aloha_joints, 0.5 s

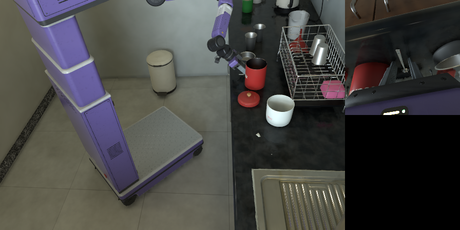R joints 29 87 122 115 149 80 60, 518 -515 837, 49 -46 -74, 68 73 1, 33. Torso joints 419. Camera -570 -1403 1859, 38 62 -69, 78 -61 -12
[0.511, 1.514, 2.131, 2.004, 2.596, 1.401, 1.052, 0.30, 0.419]

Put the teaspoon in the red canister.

[0.514, 1.509, 2.135, 2.002, 2.602, 1.403, 1.047, 0.00, 0.419]
